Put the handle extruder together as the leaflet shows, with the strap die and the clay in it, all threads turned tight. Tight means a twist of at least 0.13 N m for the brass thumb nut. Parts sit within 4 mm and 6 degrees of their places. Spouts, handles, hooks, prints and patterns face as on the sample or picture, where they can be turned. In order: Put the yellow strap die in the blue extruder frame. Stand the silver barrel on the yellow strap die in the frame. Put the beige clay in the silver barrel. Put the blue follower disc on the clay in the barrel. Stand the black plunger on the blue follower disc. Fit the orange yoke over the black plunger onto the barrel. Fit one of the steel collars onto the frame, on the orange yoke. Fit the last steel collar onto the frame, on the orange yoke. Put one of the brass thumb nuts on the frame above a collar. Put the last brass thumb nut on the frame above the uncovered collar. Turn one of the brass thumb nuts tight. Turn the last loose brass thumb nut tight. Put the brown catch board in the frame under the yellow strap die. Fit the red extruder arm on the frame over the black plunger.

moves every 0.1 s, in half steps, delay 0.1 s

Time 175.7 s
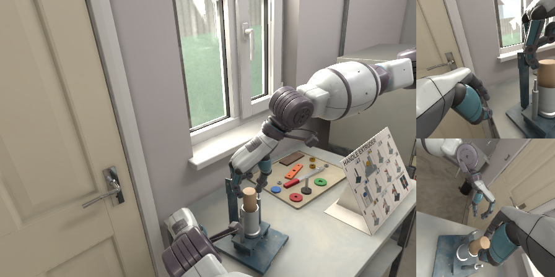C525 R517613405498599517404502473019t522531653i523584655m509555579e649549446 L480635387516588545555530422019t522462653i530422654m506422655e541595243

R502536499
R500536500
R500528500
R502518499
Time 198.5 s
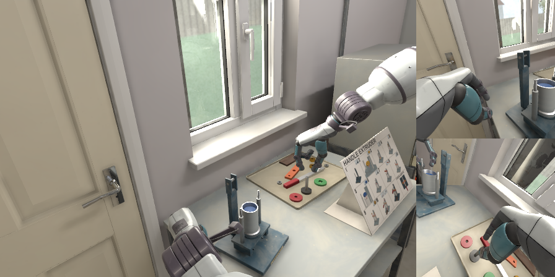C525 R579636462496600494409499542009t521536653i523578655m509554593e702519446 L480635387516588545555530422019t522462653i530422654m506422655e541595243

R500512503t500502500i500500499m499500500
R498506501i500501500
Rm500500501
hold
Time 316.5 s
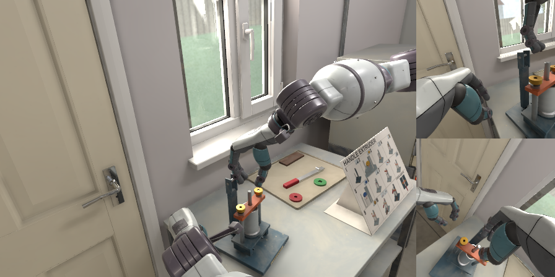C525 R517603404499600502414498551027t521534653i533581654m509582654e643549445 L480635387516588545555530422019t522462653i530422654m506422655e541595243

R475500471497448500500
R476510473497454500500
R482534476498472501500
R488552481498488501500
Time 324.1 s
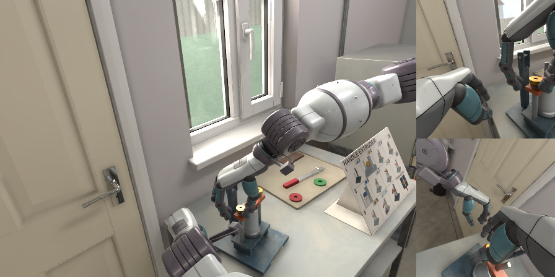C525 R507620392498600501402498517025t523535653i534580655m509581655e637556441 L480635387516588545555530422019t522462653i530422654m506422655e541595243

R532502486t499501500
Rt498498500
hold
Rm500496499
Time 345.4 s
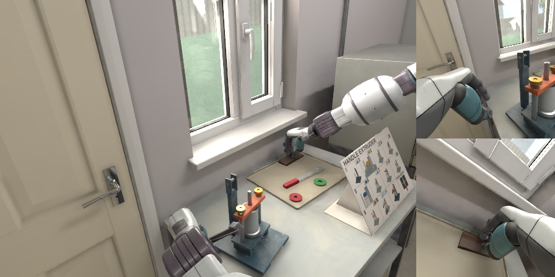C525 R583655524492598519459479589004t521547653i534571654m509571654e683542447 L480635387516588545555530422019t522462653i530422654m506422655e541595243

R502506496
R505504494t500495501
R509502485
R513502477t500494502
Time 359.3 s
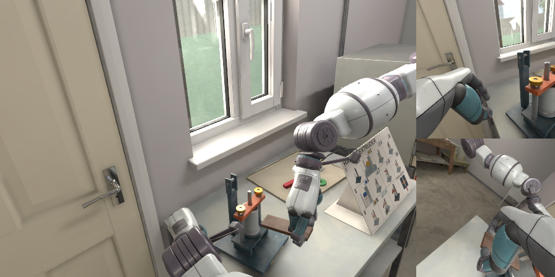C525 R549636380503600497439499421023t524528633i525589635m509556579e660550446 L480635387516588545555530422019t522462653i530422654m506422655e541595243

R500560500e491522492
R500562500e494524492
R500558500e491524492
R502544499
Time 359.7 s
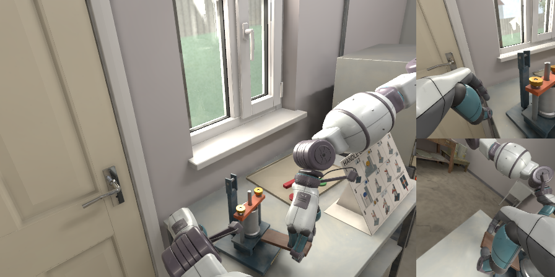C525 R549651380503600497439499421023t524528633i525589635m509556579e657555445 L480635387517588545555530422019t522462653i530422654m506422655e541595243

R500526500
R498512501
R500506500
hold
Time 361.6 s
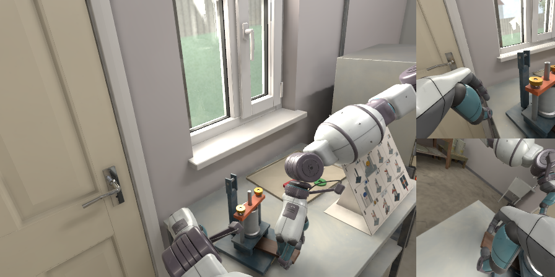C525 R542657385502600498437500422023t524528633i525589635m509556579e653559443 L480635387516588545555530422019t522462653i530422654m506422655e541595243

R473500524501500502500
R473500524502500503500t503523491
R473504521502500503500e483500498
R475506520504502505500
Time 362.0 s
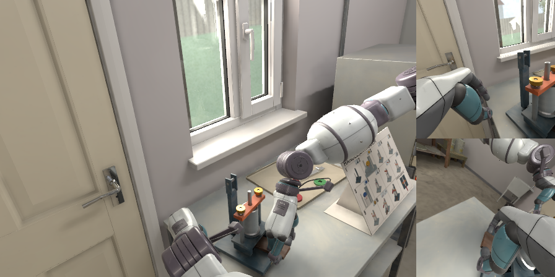C525 R536658390501600499437500422023t524528633i525589635m509556579e649561442 L480635387516588545555530422019t522462653i530422654m506422655e541595243

R478506517505500506500
R482508516508500507500
R485508514508500507500
R487508510506500508500
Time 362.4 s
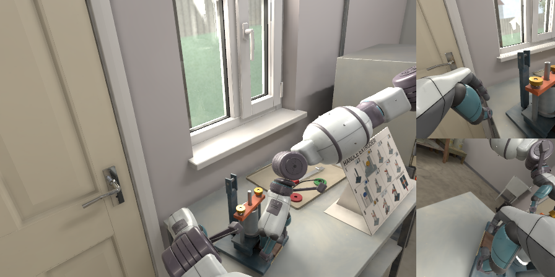C525 R531660394496600504437500422023t524528633i525589635m509556579e648561441 L480635387516588545555530422019t522462653i530422654m506422655e541595243

R491506507
R494504505502500503500
hold
hold
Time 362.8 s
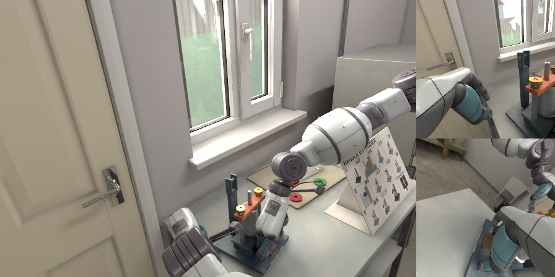C525 R530660395493600505437500422023t524528633i525589635m509556579e647562441 L480635387516588545555530422019t522462653i530422654m506422655e541595243

hold
R500500500t501512496i501489497
Rt499500500i500499500
Rt500499500i500501500
hold
Rt501499500i500501500
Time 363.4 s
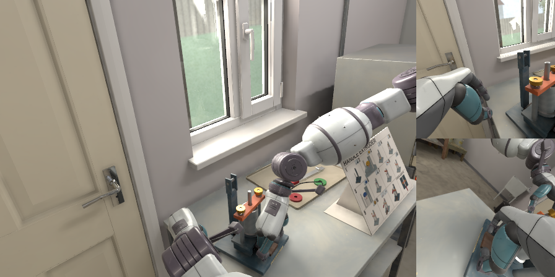C525 R530660395494600505437500422026t524527634i525590635m509556579e648562441 L480635387516588545555530422019t522462653i530422654m506422655e541595243

Rt500499500
R500500500t500497500i499502501
Rt500497500i500503501
hold
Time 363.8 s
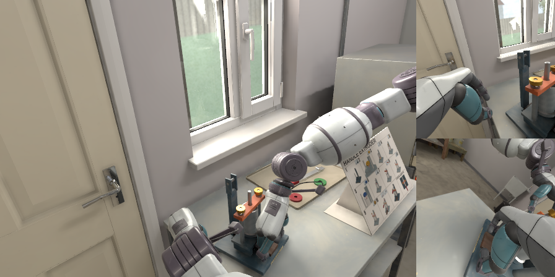C525 R530660395493600505437500422030t524524634i525592635m509556579e648562441 L480635387516588545555530422019t522462653i530422654m506422655e541595243

Ri500503501
Rt500501500i499502501
Rt500501500
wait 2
R498498501
R498494501
R500486500i499500500
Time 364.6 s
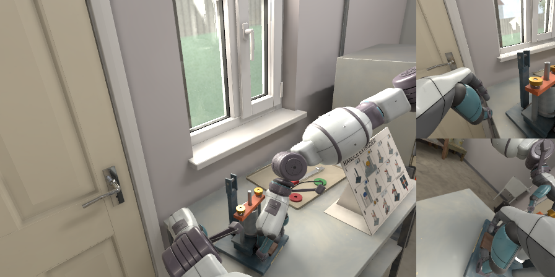C525 R530659395494600505437500422030t524524634i524594636m509556579e648561441 L480635387516588545555530422019t522462653i530422654m506422655e541595243

R500476500t500502500i501498499m500498514
R500454500t500506500i501494499
R500436500t500509500i501491500m500500511
R498422501t500511500i501489500e509460515
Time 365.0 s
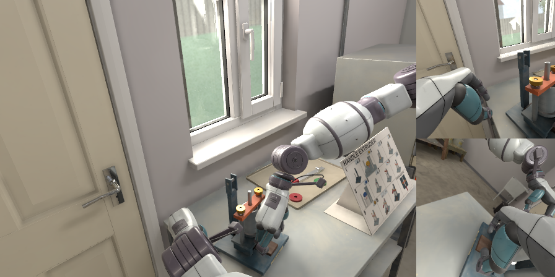C525 R530648395493600506437500422019t524531634i525587636m509554593e650558443 L480635387516588545555530422019t522462653i530422654m506422655e541595243

R500416500t500502499i500498499
R501412502t500505497i501493497m500500497
R506414505t500495500i501497500m499500500
R518422524499508498500t500499501i500496501m500500501
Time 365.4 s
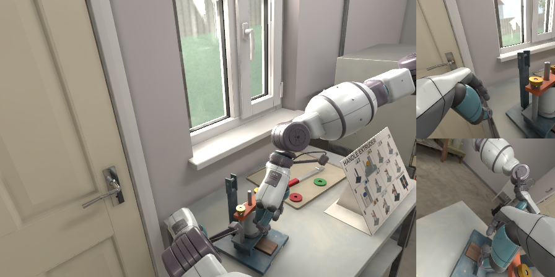C525 R531632396493600506437500422012t524535632i526580634m508554591e653549446 L480635387517588545555530422019t522462653i530422654m506422655e541595243

R533434540497516500500t500501501
R550464558497532500500
R558494569496546498500t500502499i501497499e583454512
R563516572496552498500t501509497i502490496m500500496
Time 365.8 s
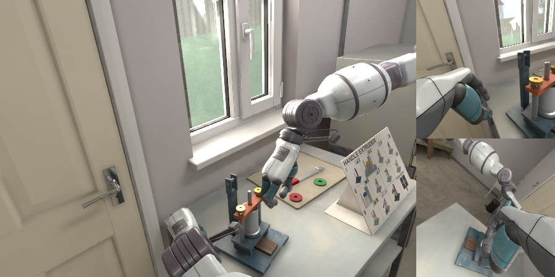C525 R542624409496600505418500443010t524536633i526578635m509555593e667540449 L480635387516588545555530422019t522462653i530422654m506422655e541595243

R562522574497552500500t499500500i500499500m500500499
R561526572499552498500t499500501i499503501m500500501
R557524574499552498500m500500502
R556526576498552501500
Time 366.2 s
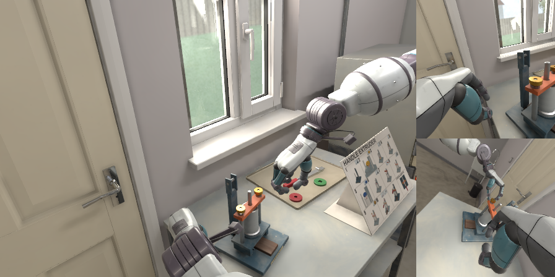C525 R553628423499600505404500474009t524537633i526578635m509555593e683533449 L480635387517588545555530422019t522462653i530422654m506422655e541595243

R554526577498552501500
R551526579497554500500
R548526582497554500500
R545528584500554500500
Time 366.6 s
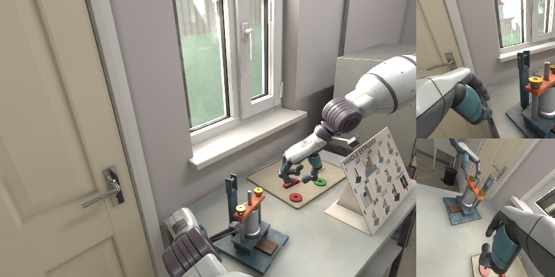C525 R565634440500600503401499513009t524537633i526579635m509555593e692528448 L480635387516588545555530422019t522462653i530422654m506422655e541595243

R540528585500552500500
R537526587500552500500
R534526590500554500500
R532528591501554502500
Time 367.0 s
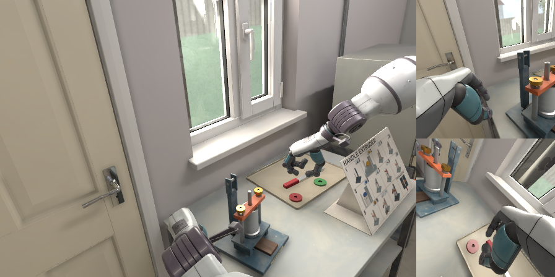C525 R574640461500600502416499555009t524537633i526579635m509555593e695527448 L480635387516588545555530422019t522462653i530422654m506422655e541595243

R531528590500554503500
R530528588498554501500
R530528585500552500500
R524540567502540499500
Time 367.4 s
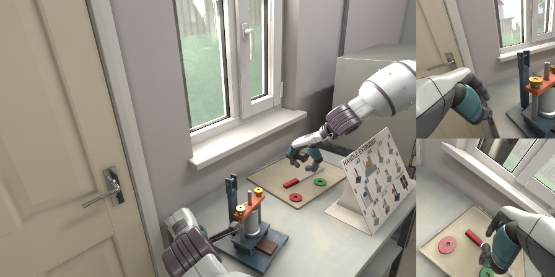C525 R580646480499600501443499582009t524537633i526579635m509555593e694529448 L480635387516588545555530422019t522462653i530422654m506422655e541595243

R517550545502526499500e478526502
R507542522e477520503
R501526507503504500500
R499516498
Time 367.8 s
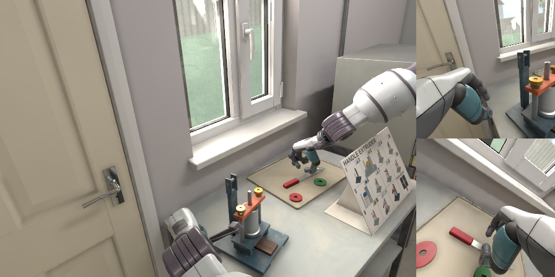C525 R582654484499600502450498586009t524537633i526579635m509555593e690533448 L480635387516588545555530422019t522462653i530422654m506422655e541595243

hold
R500502500
hold
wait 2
R500500500
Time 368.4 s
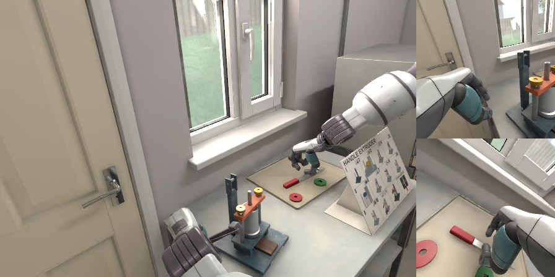C525 R582654484499600502450498586009t524537633i526579635m509555593e690534448 L480635387516588545555530422019t522462653i530422654m506422655e541595243

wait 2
R500506500
R500512500
R500522500
R500530500500502500500
R500536500
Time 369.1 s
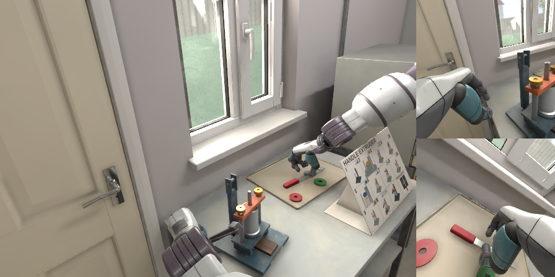C525 R582658484499600502450498586009t524537633i526579635m509555593e688537448 L480635387516588545555530422019t522462653i530422654m506422655e541595243

R500534500
R500524500
R500514500
R500508500t501500500
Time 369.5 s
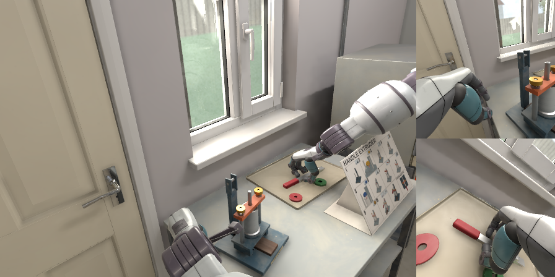C525 R582663484499600502450498587009t524537633i526579635m509555593e687540447 L480635387516588545555530422019t522462653i530422654m506422655e541595243

Ri500501501
hold
Rt501502501i500500501
Rt500505501i500496501
hold
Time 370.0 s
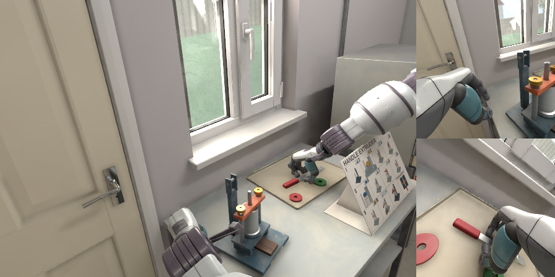C525 R582663484499600502450498587008t524538633i526578635m509555593e687540447 L480635387516588545555530422019t522462653i530422654m506422655e541595243

Rt500499500i500496500
Rt500502499i500497499
Rt501511495i502490495m500500497
Rt502519491i503483491m500499496
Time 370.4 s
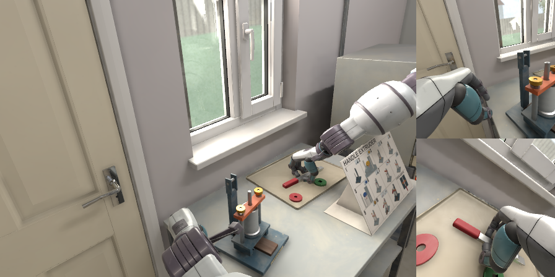C525 R582664484499600502451498587004t524541632i527575634m509555591e687540447 L480635387516588545555530422019t522462653i530422654m506422655e541595243

Rt503520490i504482490
Rt503521490i504481490m500500496
Rm500500496
Ri500481490m500500496
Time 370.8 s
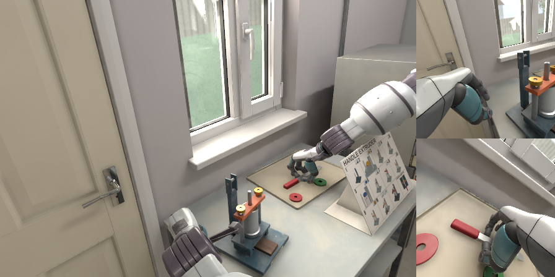C525 R581664484499600503451497587003t523541632i527575635m509554587e686540447 L480635387516588545555530422019t522462653i530422654m506422655e541595243

Ri504480489m500500496
hold
Rm500500496
R502506499
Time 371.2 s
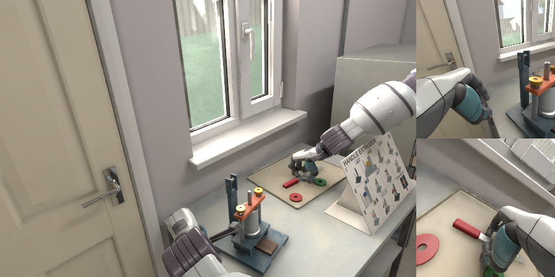C525 R581663484499600503450497587003t523541633i527575635m509554581e687540447 L480635387516588545555530422019t522462653i530422654m506422655e541595243

R502504499m500501497
R502502499
R502498499
R502488499
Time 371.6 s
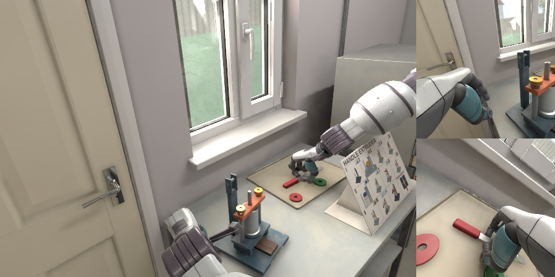C525 R582663484499600502450498587003t523541633i527575635m509555579e687539447 L480635387516588545555530422019t522462653i530422654m506422655e541595243

R500474500
R497452492500498500500
R494434479500494500500
R487432454498478501500
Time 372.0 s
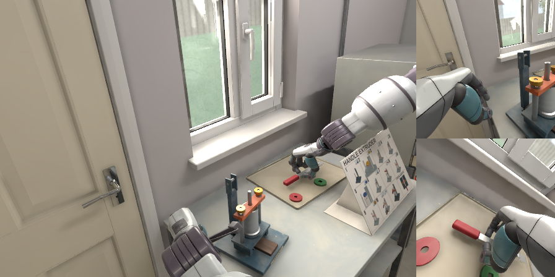C525 R581652481499600502447497585003t523541633i527575635m509555579e690534448 L480635387516588545555530422019t522462653i530422654m506422655e541595243

R481442429495460504500
R477450414495450504500
R475454408494446505500
R472456405494446505500
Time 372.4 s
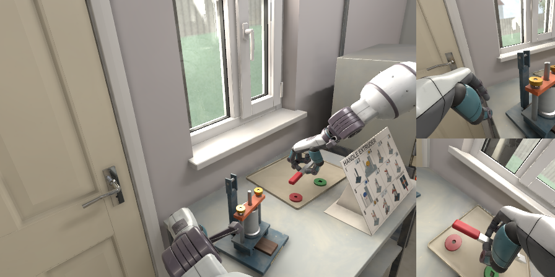C525 R576643465497600499423498564003t523541633i527575635m509555579e696527447 L480635387516588545555530422019t522462653i530422654m506422655e541595243

R471456406494446505500
R468454409492446503500
R464454411492446503500
R459456411492446503500
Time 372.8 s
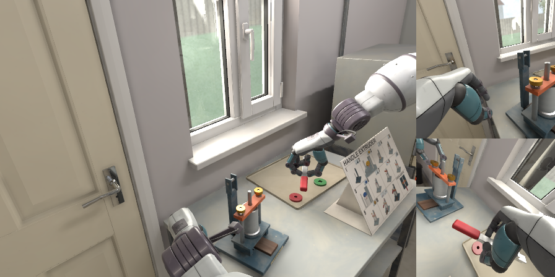C525 R570633445496600494404498529003t523541633i527575635m509555579e697524447 L480635387516588545555530422019t522462653i530422654m506422655e541595243

R456456410491446502500
R451456414490446500500
R448456416492448499500e453524508
R442456416492448499500
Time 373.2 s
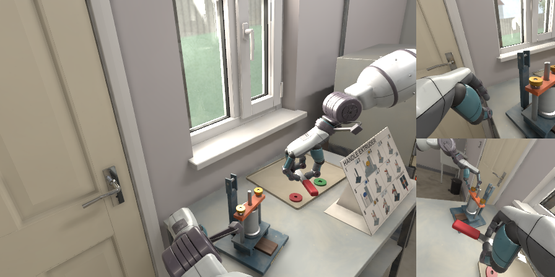C525 R560624426500599488400499490003t523541633i527575635m509555579e691528448 L480635387516588545555530422019t522462653i530422654m506422655e541595243

R439454418492446499500
R438456419493446498500
R435456419493446498500
R433456420493446498500
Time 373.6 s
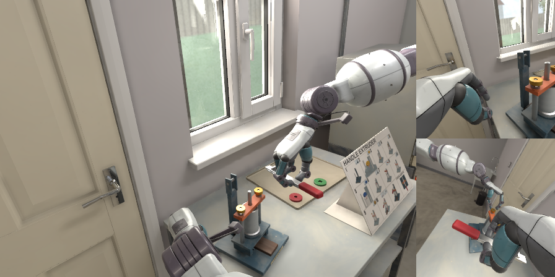C525 R546614407508599485415498448003t523541633i527575635m509555579e674537450 L480635387516588545555530422019t522462653i530422654m506422655e541595243

R433458420494446495500e385542492
R441462427494452495500e387532488
R451468439496460495500
R471490462498476497500t505521489m500501499
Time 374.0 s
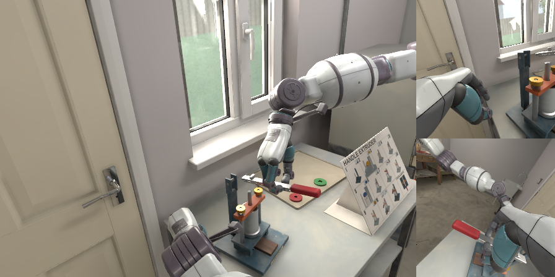C525 R535606393516598485436499423003t523541633i527575635m509555579e652544447 L480635387517588545555530422019t522462653i530422654m506422655e541595243

R487506483
R496510495
R499506498
hold
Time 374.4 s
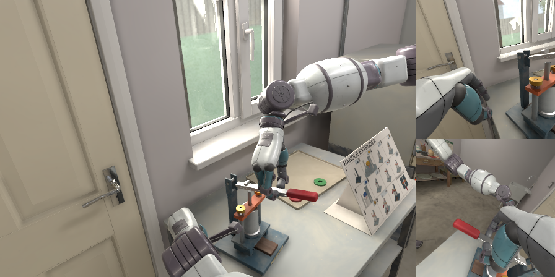C525 R534608392516598485437498422004t524541633i527575635m509556578e648546446 L480635387516588545555530422019t522462653i530422654m506422655e541595243

R500500500
hold
hold
hold
hold
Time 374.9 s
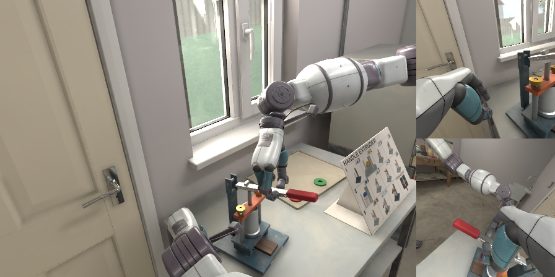C525 R534608392516598485437498422004t524541633i527575635m509556578e648546446 L480635387516588545555530422019t522462653i530422654m506422655e541595243

hold
R497502502
R494504505499500498500
R489506509498500497500
R486506511
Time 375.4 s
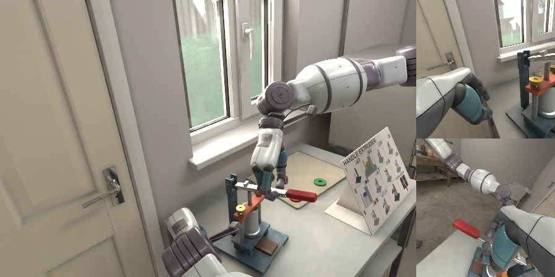C525 R533609393517597484437499422004t524541633i527575635m509556578e647547446 L480635387516588545555530422019t522462653i530422654m506422655e541595243

R483506511500500497500
R483506513
R481506515501500502500
R479508516504500505500
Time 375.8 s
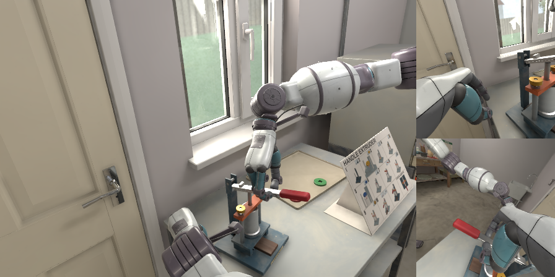C525 R529611396518597484437499422004t524541633i527575635m509556578e643548445 L480635387516588545555530422019t522462653i530422654m506422655e541595243

R484510512506500508500
R491508507507500509500
R496508505509500511500
R497506502509500511500
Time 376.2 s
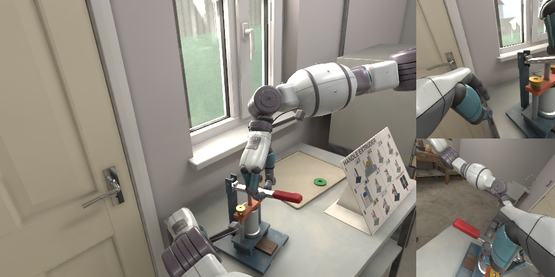C525 R526613398512599489437499422004t524541633i527575635m509556578e644549445 L480635387516588545555530422019t522462653i530422654m506422655e541595243

R497508502509500511500
R498508501509500511500
R501508502509500508500
R500504500506500505500e505492504
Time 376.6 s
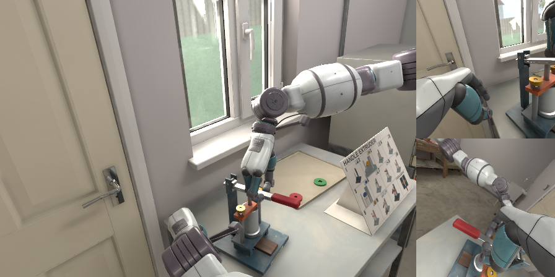C525 R526615398505600495437499422004t524541633i527575635m509556578e646548445 L480635387517588545555530422019t522462653i530422654m506422655e541595243

R498502501502500503500e502492503
R500500500502500503500
R500500500
hold
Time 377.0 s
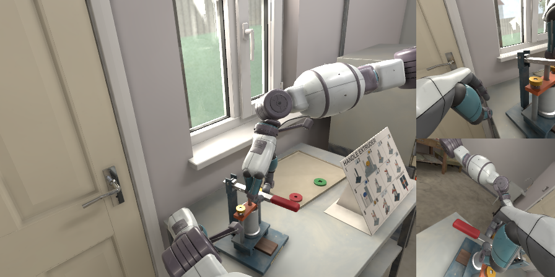C525 R525615399502600498437500422004t524541633i527575635m509556578e647547446 L480635387516588545555530422019t522462653i530422654m506422655e541595243

hold
hold
R500500500t502511495i502489494
Rt499500500i500499500
Rt500499500i500501500
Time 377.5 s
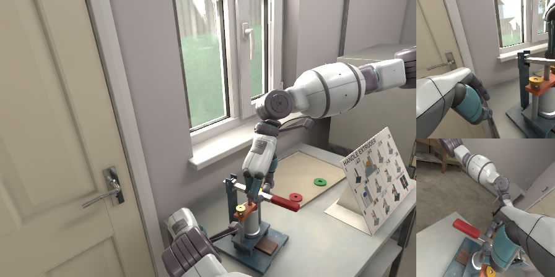C525 R525615399502600498437499422005t524540633i527575635m509556578e647547446 L480635387516588545555530422019t522462653i530422654m506422655e541595243

Rt500499500
Rt500499500i500501500
Ri500501500
Rt500497500i499503500
Rt501497499
Ri500502500m500500501
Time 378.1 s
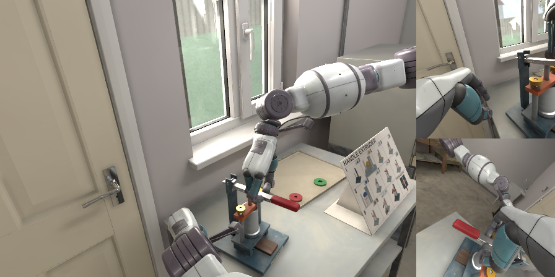C525 R525615399502600498437499422010t524537633i526579636m509556578e647547446 L480635387516588545555530422019t522462653i530422654m506422655e541595243

Rt500499500m500499507
Rt499501501m500498509
Rm500498509
Rt500501500m500500507
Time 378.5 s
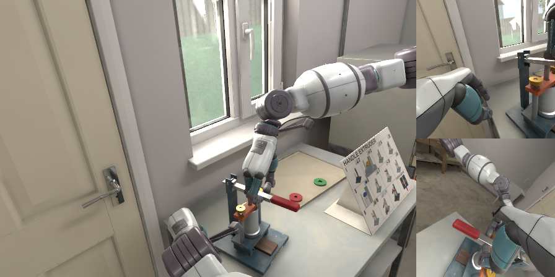C525 R525615399502600498437499422010t524537633i526579636m509554586e647547446 L480635387516588545555530422019t522462653i530422654m506422655e541595243

Rm500500505
hold
Rm500500502 L503496498t500503500i500496500m500497500
R500496500 L508490494t500507500i500493500m500493500
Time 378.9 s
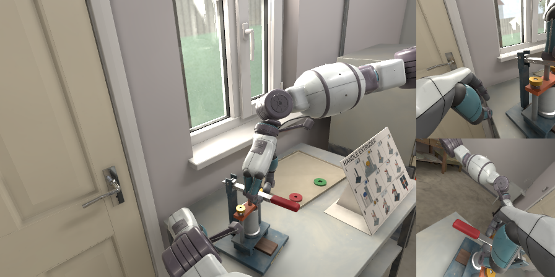C525 R525615399502600498437499422009t524537633i526579636m509554592e647547446 L480635387516588545555530422020t522463653i530422654m506421655e541595243

R500490500 L514486492t500510500i500490501m500490500
R500482500 L515482491t500511500i500489501m500489500
R503470500 L517478489t500511500i500489500m500489500
R505454504 L519476488t500511500i500490500m500490500
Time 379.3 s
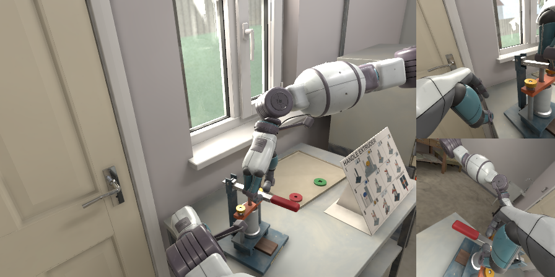C525 R525611399502600498437499422009t524537633i526579636m509554593e647546446 L483631385516588545555530422046t521475653i530408655m506408655e541596239

R517446512t500496500i499504499 L520478487
R536444523t500493501i499507500 L519480488t500504500
R552450535t500490501i499510500 L520478490
R565462545t500489502i499510501 L521478491
